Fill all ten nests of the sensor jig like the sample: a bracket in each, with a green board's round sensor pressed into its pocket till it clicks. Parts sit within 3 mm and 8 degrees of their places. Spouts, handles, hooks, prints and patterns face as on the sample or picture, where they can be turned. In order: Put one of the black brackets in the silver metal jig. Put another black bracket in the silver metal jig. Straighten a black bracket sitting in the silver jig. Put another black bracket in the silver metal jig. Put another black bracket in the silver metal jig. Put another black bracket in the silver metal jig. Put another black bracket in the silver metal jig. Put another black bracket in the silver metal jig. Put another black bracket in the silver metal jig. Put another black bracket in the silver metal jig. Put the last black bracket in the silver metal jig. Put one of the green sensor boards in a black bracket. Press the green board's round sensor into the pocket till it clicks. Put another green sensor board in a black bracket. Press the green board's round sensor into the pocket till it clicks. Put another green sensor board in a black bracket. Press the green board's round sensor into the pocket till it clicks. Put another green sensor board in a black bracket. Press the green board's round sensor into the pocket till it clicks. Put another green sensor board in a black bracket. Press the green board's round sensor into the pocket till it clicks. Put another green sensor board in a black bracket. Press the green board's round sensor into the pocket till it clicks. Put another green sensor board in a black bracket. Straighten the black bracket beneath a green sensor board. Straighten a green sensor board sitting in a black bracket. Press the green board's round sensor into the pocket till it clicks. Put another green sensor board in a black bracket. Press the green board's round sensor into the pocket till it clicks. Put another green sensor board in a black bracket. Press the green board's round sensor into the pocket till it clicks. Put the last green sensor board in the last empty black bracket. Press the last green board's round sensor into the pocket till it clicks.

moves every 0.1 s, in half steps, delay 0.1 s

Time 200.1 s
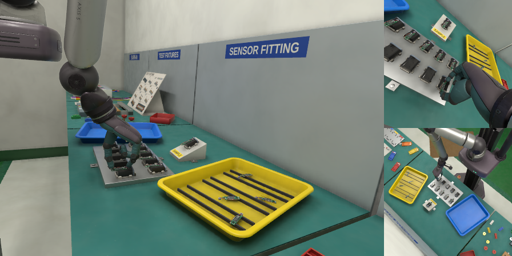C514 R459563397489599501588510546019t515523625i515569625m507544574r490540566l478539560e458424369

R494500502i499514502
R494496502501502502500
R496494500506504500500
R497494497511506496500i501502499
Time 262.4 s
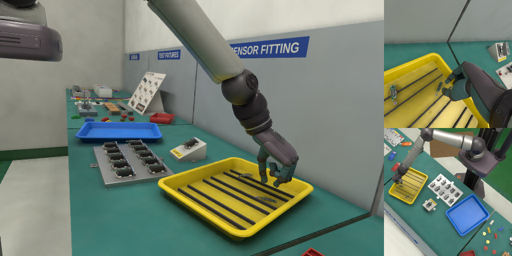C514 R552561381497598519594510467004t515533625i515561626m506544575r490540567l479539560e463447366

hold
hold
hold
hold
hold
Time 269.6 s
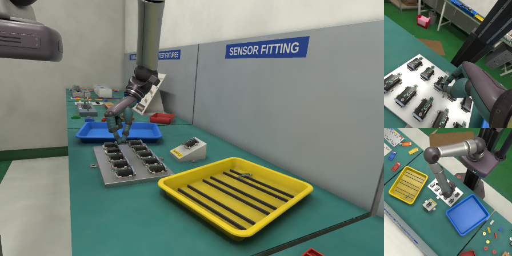C514 R447557432515597483418503443000t514541624i516554625m506545563r490543556l478542551e472430419

R440528529502534493500
R471526513
Rt502510496i502491496r500501499
Rt501507498i501494498
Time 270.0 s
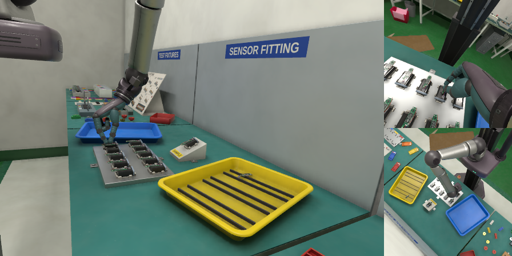C514 R437560436516597479408506460000t514541624i516554625m506545563r490543556l478542551e473433423

R497500499501502502500t502506498i501496498m500499502r500500501l500499501
Rr500499502
Rt501505498m500499503l501499502
hold
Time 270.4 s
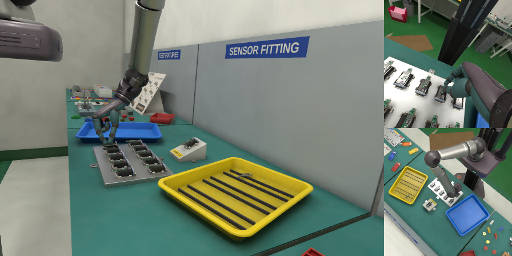C514 R437561436515597479408506461000t515541624i517555625m506544565r490542558l478541552e473434422

hold
hold
R501500497
hold
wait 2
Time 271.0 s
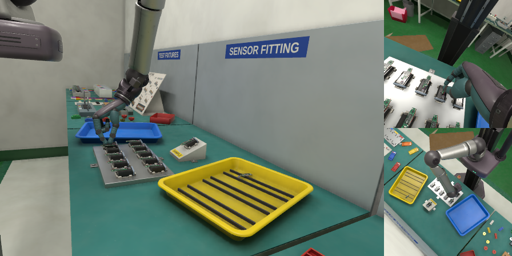C514 R437561436515597480408506461000t515540624i517555625m506544566r490542558l479541553e473434422

R497500499
R497504499501502497500
R496510500501506497500
R496514500
R498514501
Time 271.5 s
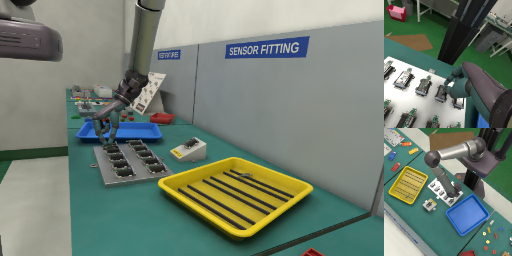C514 R437562436515597480407507463000t515540624i517555625m506544566r490542558l479541553e473434422

hold
Rr500500501
Rt501502499i500497499m500500502r500500502l501500502
Rt500497500i499502500m500498504r500499504l500500503
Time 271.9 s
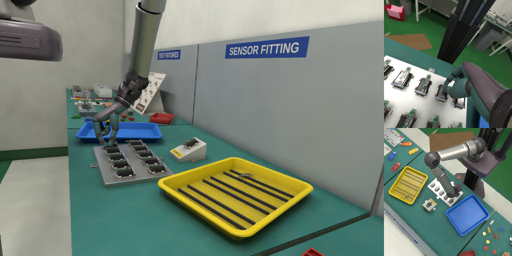C514 R437563437515597480407507464000t515540624i517555625m506544566r490542559l479541554e473436423

Rt500493500i499505500m500498505r500500504l500500504
Ri499506501m500498504r500497504
Rm500500502r500498504
Rt500493500i499507500m500501502r500499503l500499501
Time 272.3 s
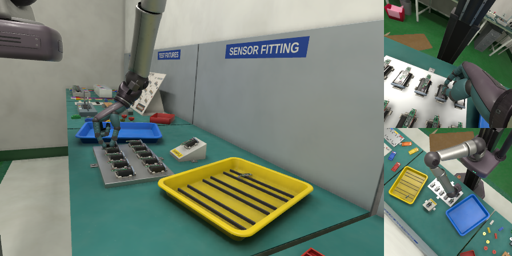C514 R437563437515597480407507464001t515534624i516559625m506542572r490540564l478541557e473436423

R499494498t500488501i499512500
R499490498m500501502l500499501
hold
R497494499i500502500
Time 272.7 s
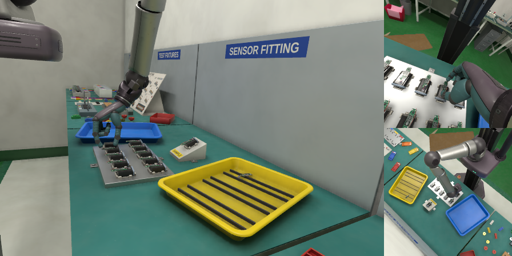C514 R437562437515597480407507464019t514523625i515570626m506543574r490540566l478540558e473435422

Rl501500501
hold
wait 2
R500500500502502506500
R501498502505502513500
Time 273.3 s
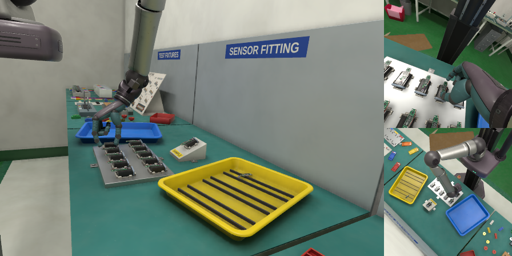C514 R437562437515597480407507464021t514522625i515571626m506543574r490540566l479540559e473435422

R503498503505502519500
R503498503504502522500
R504498505505500524500
R504500505504500522500
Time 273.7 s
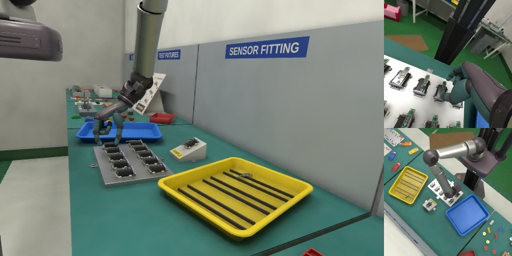C514 R437562437506598482406499465021t514522625i515571626m506543574r490540566l479540559e474437417

R503502503505500519500
R501508502503502514500
R500512500
R500514500
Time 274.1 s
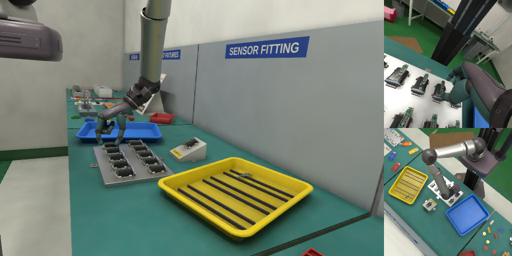C514 R438562438494599484407489465021t514522625i515571626m506543574r490540566l479540559e475442412

hold
Rt501500500
hold
Rt500499500
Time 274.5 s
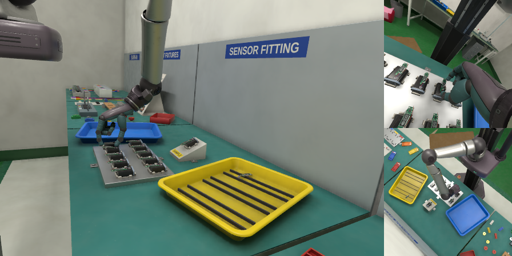C514 R438563438493599484407488465019t515523625i515572626m506543574r490540566l479540559e476443412

R497508497t500498500
hold
R497510497
R497514497t500497500
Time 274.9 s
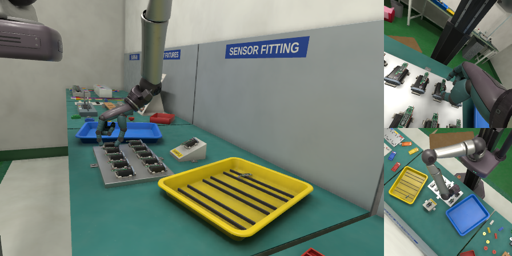C514 R438563439494599485407489465019t516523623i515572626m506543574r490540566l479540559e476443412

R497516497
R497516497
hold
Rt499496502
Rt498496502
hold
R496512495t498495502
R496496495
R498474494499498503500
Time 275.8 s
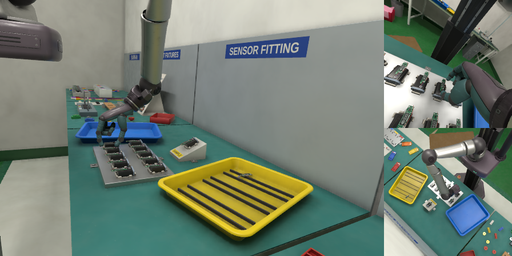C514 R438563439494599485407489465019t516524624i515572626m506543574r490540566l479540559e476443412

R509438495500492504500t498495502
R521406492502482506500t500506500i500493500
R546412487507460508500t501510499i501489500
R571438480510438509500t501512499i500494500
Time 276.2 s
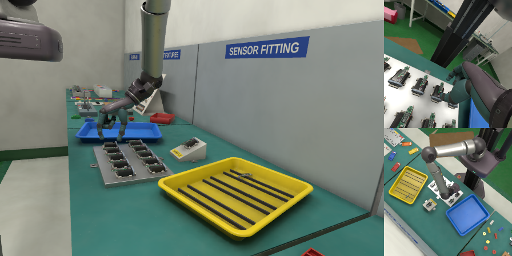C514 R439555438493599485409488461022t514520626i515570626m506543574r490540566l479540559e474437410

R592470477512422510500i500494500
R598488476512416510500t500505500
R600496476512416510500t500503499i501494499
R599500474512416508500i500499500
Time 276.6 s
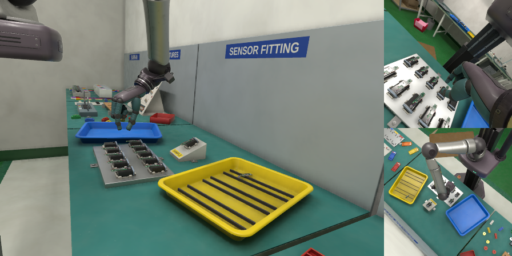C514 R455547434492599490436487424005t515532625i515561626m506543574r490540566l479540559e473430411

R600500476514416508500t500501500
R600500476515416505500
R600498476515416505500i500501500
R599500474514416503500
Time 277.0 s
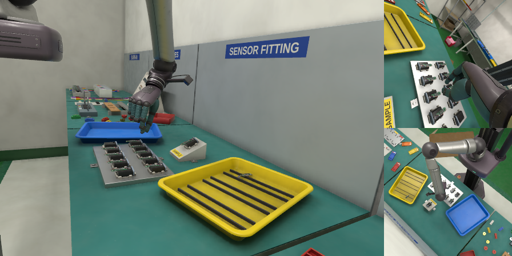C514 R470547431491599493474491404003t515533624i515560626m506543574r490540566l479540559e472428411

R599500474514416503500
R600500476515414501500
R599500474515414501500
R597498475517414500500e484478446
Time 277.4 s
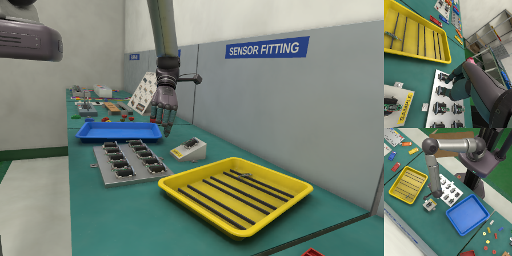C514 R489547426491600498529501404003t515533625i516560626m506543574r490540566l479540559e469422405

R597498475517416500500e483482438
R598498476516416498500
R600500476516416496500
R598500476518414496500
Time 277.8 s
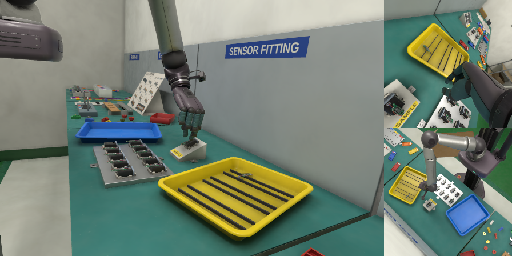C514 R504547423490599502567508426003t515533625i516560626m506543574r490540566l479540559e467420397

R597500475518416496500
R597498475518416496500e485510437
R593500476518420496500e492514456
R587502476518422496500e505510502
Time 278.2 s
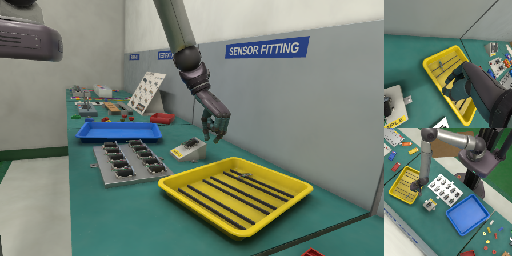C514 R521547419490599506594512467003t515533625i516560626m506543574r490540566l479540559e465419387

R578502480517432494500e520498578
R569496485514444491500e527500607
R559494491512454491500e525514589
R552496489511458494500e522534541
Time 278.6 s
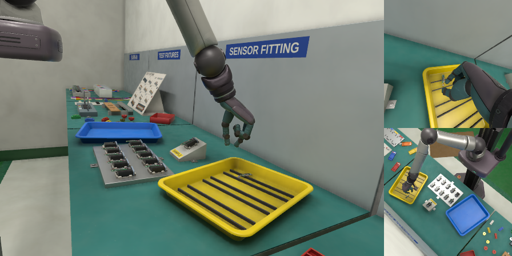C514 R535548415489599510599510509003t515533625i516560626m506543574r490540566l479540559e467420396

R548524486509458495500e525564504
R550558486509458495500e531600486
R539580490507466495500e529612481
R523578494505480496500e522598485
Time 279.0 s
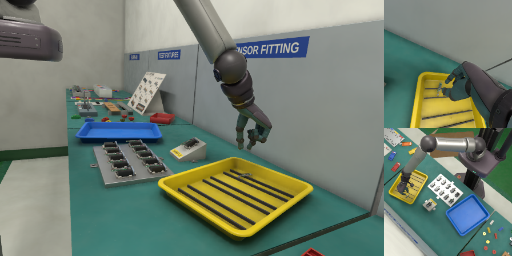C514 R545553413489598513593506537003t515533625i516560626m506543574r490540566l479540559e473435399

R506552498
hold
R498506501
R498500501500500500500
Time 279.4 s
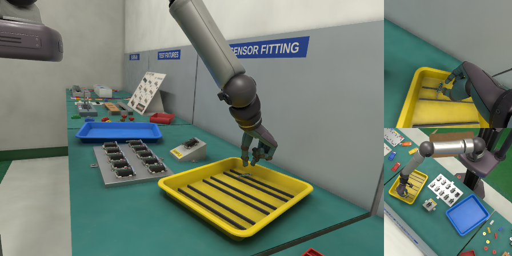C514 R547562413489598514590504542003t515533625i516560626m506543574r490540566l479540559e474442398

hold
hold
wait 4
R498496501
hold
